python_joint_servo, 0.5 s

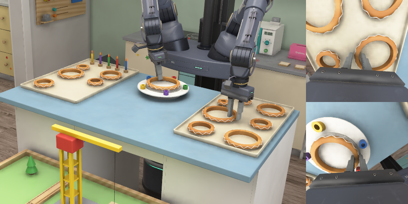R joints -23 47 -2 101 -10 45 75, 417 -17 54, -14 13 -98, -70 -71 0, 13. L joints 16 49 -6 71 -18 54 -20, 559 386 29, 0 0 -100, -18 -98 0, 27. Torso joints 461. Base. Camera 2039 865 704, -80 -45 -39, -50 86 5
right.servo_j([-0.407, 0.819, -0.039, 1.757, -0.176, 0.781, 1.317])
right.gripper.move(0.013)
left.servo_j([0.274, 0.859, -0.107, 1.238, -0.306, 0.947, -0.351])
left.gripper.move(0.027)
torso.move(0.461)
base.move(0.000, 0.000, 0.000)

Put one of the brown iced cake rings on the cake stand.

right.servo_j([-0.406, 0.825, -0.040, 1.760, -0.177, 0.771, 1.315])
right.gripper.move(0.024)
left.servo_j([0.278, 0.873, -0.107, 1.236, -0.306, 0.936, -0.351])
left.gripper.move(0.011)
